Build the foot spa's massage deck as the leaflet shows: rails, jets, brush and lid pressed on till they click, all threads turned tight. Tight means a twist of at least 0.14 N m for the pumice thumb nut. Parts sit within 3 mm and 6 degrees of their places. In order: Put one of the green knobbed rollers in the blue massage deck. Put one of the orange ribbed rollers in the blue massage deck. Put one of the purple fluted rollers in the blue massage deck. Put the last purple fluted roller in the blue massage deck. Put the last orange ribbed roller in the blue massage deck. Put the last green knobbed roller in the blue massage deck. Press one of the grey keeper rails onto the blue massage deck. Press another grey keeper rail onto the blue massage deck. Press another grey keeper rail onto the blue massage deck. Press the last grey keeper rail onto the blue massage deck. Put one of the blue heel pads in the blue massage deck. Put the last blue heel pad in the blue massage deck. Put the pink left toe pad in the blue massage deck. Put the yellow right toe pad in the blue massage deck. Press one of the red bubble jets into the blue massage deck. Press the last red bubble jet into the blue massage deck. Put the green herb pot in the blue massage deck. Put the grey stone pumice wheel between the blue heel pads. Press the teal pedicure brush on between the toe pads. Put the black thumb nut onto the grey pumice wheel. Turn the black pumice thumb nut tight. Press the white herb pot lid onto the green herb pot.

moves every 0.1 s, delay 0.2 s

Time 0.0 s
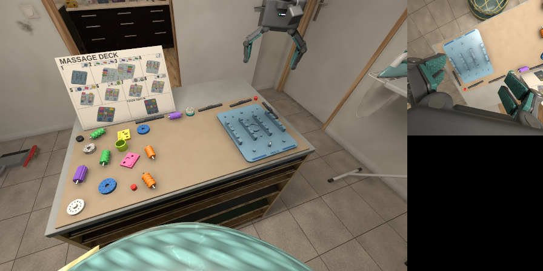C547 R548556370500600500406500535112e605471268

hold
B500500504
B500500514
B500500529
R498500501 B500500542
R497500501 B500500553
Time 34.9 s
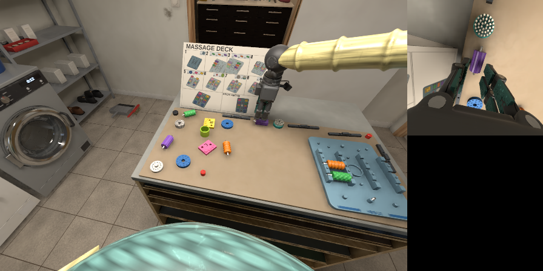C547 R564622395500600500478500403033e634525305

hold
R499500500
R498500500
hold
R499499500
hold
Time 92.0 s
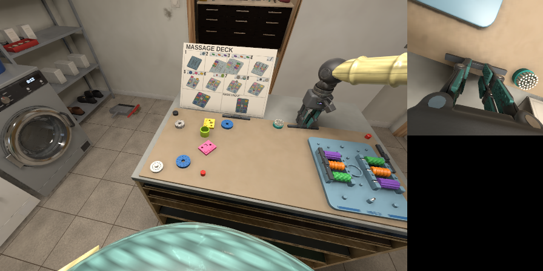C547 R614631392500600500401500513027e651527287

R500482498
R500472495e501489489
R501469485500494500500e507489480
R502474471500485500500e514491470
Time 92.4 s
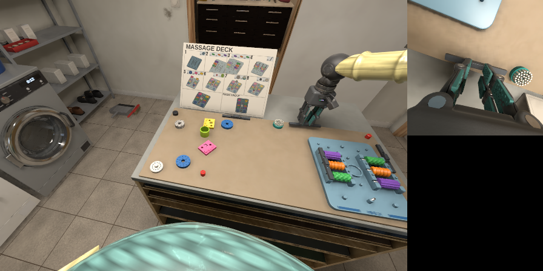C547 R614626391500600500401500513027e651524286

R504483463500478499500e519497465
R504491463499472500500e520503467
R504496465499469500500e519506469
R503498465499469500500e519508470
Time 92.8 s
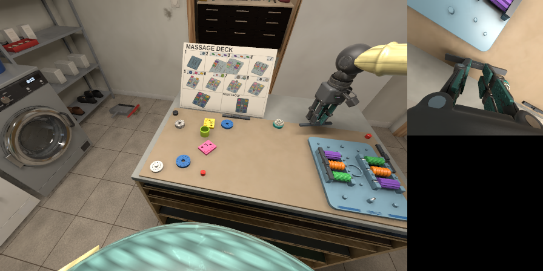C547 R615616379500600501401500488027e656521274

R503498465499469500500e518509470
R503498465499469500500e517510469
R504499465499469499500e516512469
R504499465499469499500e516512468
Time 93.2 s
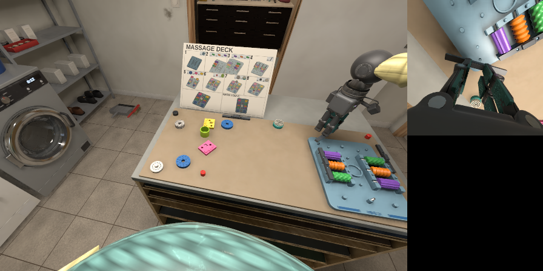C547 R617615363500600501418500443027e665524260

R503498465499470500500e514513469
R502499466499471500500e513513469
R503500468499473500500e512514470
R503501470499477500500
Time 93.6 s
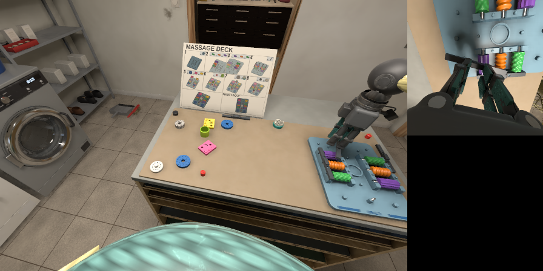C547 R618614346500600500457500410027e673531242

R503503472499484500500
R502507476500492500500
R501509484
R500509493
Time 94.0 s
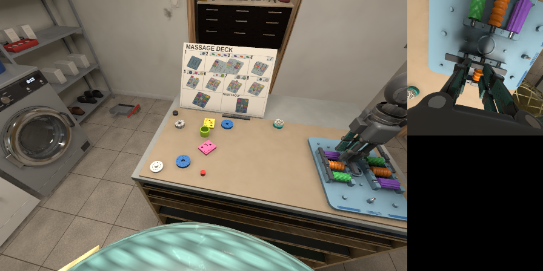C547 R620615335500600500481500402027e676535232

R499506499499500500500
hold
hold
hold
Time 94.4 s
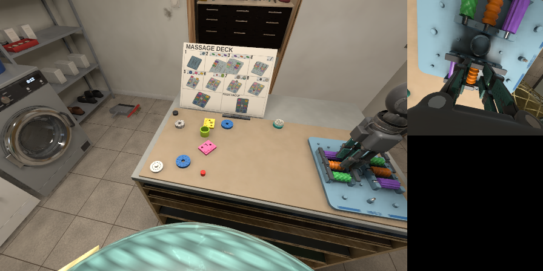C547 R620619331500600500482500402027e678538229

R500500501
hold
hold
hold
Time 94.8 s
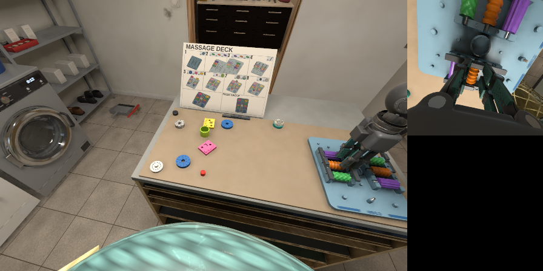C547 R620619332500600500481500402027e678538229

R499500500
R500502501
R500504502
R499505501
R499505500
R499504500
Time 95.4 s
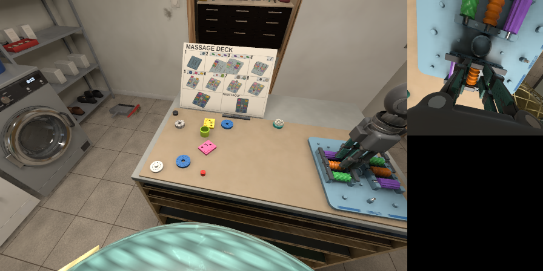C547 R620620332499600500481500402027e678538230

R500504500
R500505500
R500504500
R499505500
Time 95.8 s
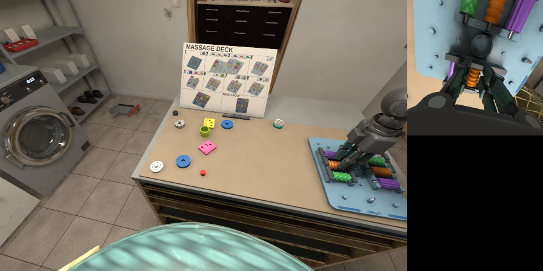C547 R620622332500600500481500402027e678538230

R499506500e502506501
R500507500
R500508500
R500509501
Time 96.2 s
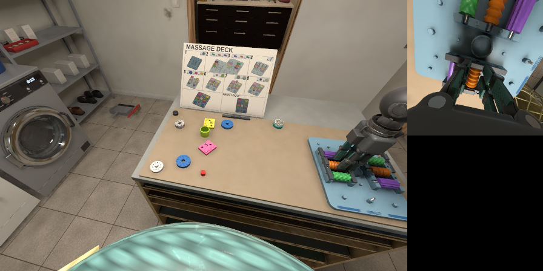C547 R620622332501600500481500402027e678539231

R500500501500500500500
hold
hold
hold
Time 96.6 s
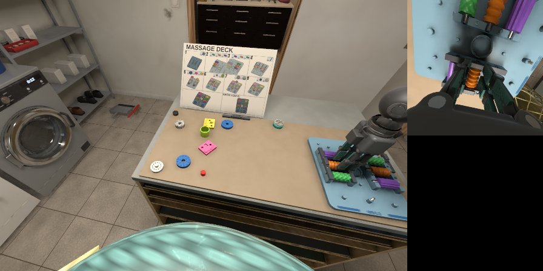C547 R620623332500600499481499402027e678539231

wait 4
R500499501
hold
hold
R499500500
hold
hold
hold
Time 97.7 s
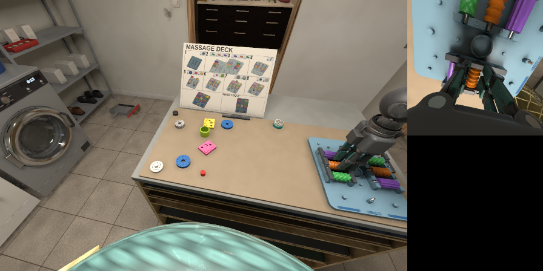C547 R620623332500600500481500402027e678539230

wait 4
R499500500500500500510
R499500500500500500509
hold
hold
R500498500
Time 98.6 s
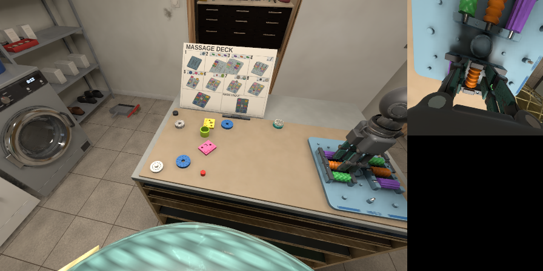C547 R620623332500600500481500402036e678539230

R500493500
R503488501501501500500
R512487503500506500500
R520489504500512500500
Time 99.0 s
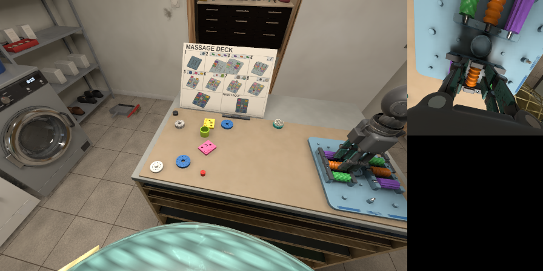C547 R621620332500600500481500402036e678538229

R522493505500521500500
R519497504500528500500e501502495
R516498504500531500500e501502496
R516499504500531500500e501500495
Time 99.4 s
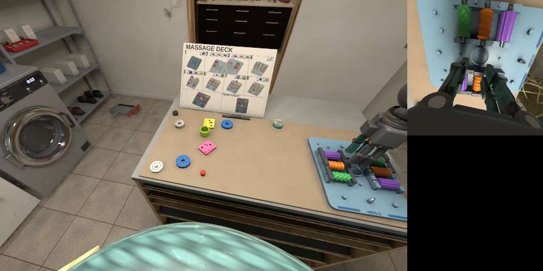C547 R628617334500600500458500409036e678538227

R516500504500531500500e500499497
R516500503500531500500e500499497
R516499504500532499500e500499497
R516500504500532499500
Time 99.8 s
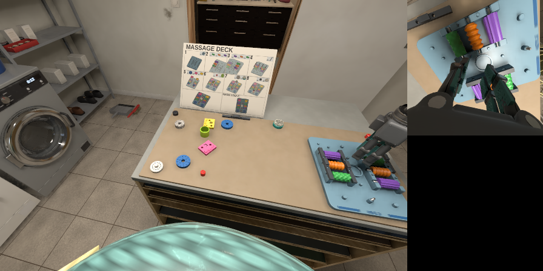C547 R636617335499600500421499439036e678539225

R516500503500531500500
R516500503501531500500
R515500503500531500500
R516500504500532500500e500499500
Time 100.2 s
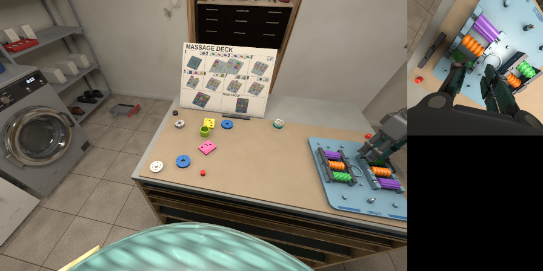C547 R643616337500600500401500483036e678538224

R516500504500532499500e500500501
R516500503500531499500e500499500
R515500503500531500500e499498500
R515500503500532500500e499497500
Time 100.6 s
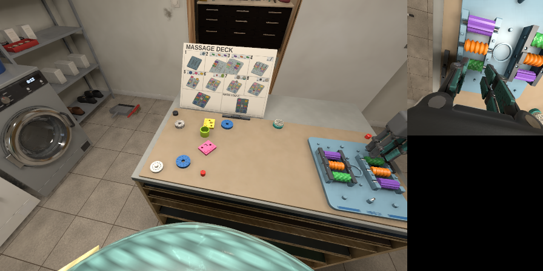C547 R651617338500600500405500532036e678537224

R516500504500531500500e499497501
R516500504500531500500e499497501
R516500503500532499500e499497501
R516500503500531499500
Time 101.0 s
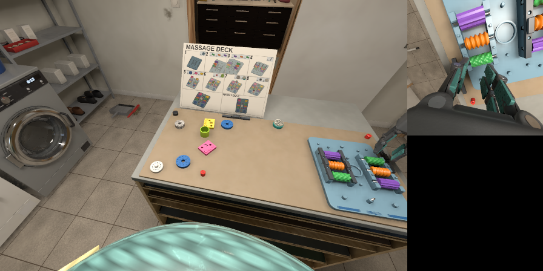C547 R658617340500600500431500572036e677536224

R516500504501531500500
R515500504501531500500
R516501503500531500500e499498503
R515501503500529500500e499499503
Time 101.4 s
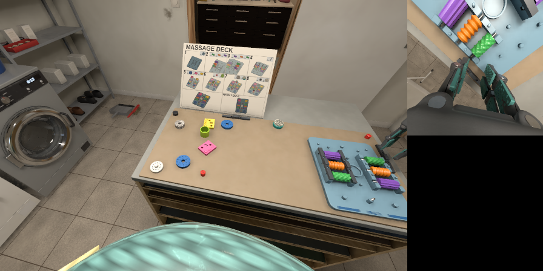C547 R665618341500600500473500596036e677535225

R516502503500526500500e499498504
R516502504500522499500e499499504
R518505505500514499500
R517509504500506500500
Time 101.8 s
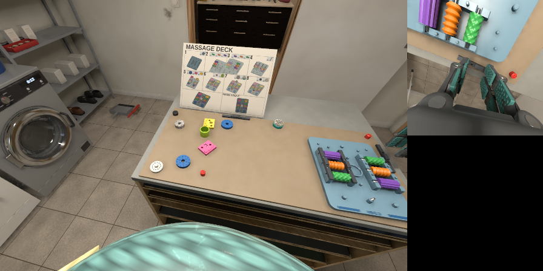C547 R673619343500600499515501599036e676534226

R510510502
R503508500
R500503500
R499500500
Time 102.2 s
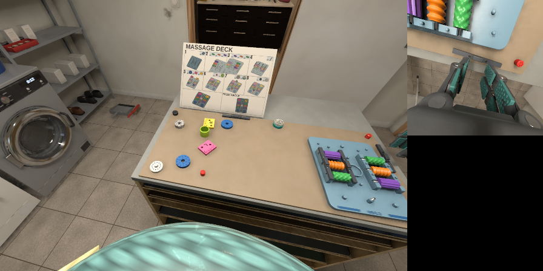C547 R678622344499600499524501597036e676534228

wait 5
R499499500
hold
hold
R497505501500501500504
R496511501
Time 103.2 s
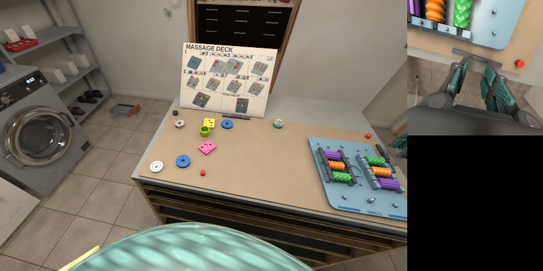C547 R678623344500600499524501597036e676534228

R496515501501501500500
R497516501501501500500
R498513501e502505503
R498508501e502505502
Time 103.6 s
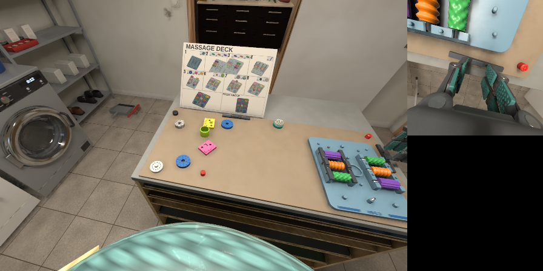C547 R677628344500600500525500597040e677535229

R499503500
hold
hold
hold
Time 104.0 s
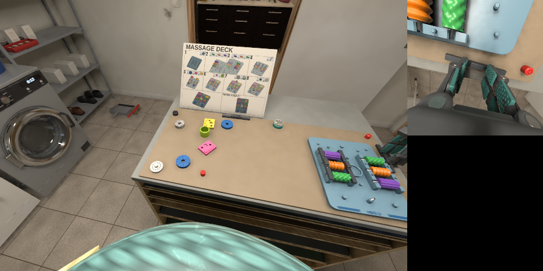C547 R677631345500600500525500597040e677537230

hold
R499500500500500499478
hold
hold
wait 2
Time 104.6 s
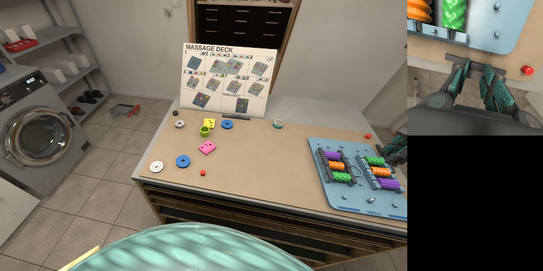C547 R677631345501600500525500597027e677537230

hold
R499496500
R500491500
R498483500
R496473498
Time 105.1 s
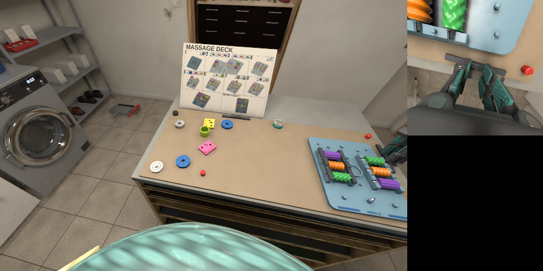C547 R677630345500600500525500597027e677536230

R486469493e498492487
R470471484500499500500e499494480
R459479477499497500500e500497477
R454487475499496501500e501500479
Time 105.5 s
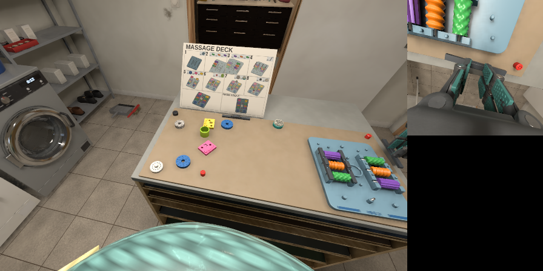C547 R674621343500600501525499597027e676533226

R455495476499496501500e501501483
R460500478499497501500e500501487
R468503483499498501500e500501491
R476507488e501503495
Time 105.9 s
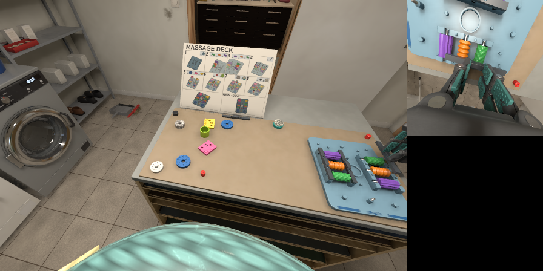C547 R653615332501600501520499598027e676533216

R485509493
R493509497
R498506499
hold
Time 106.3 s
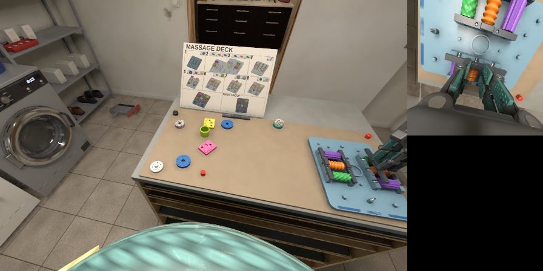C547 R645617327500600500519500598027e677534214

hold
hold
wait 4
R500501501
R499502501500499500500
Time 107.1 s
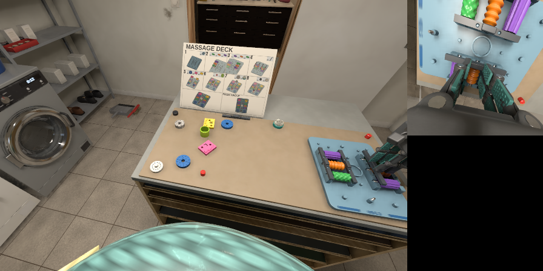C547 R644619327500600500519500598027e677534215

R499504501
R499504501
R499504501
R499504500
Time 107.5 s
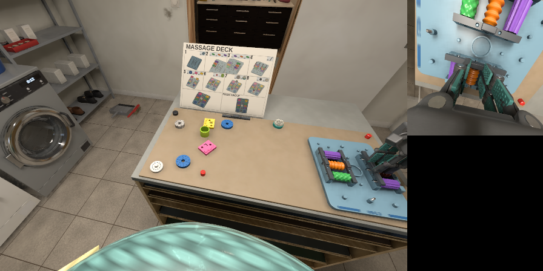C547 R644620328500600500518500598027e677534215

R500504499
R500505499
R499506500
R499505501
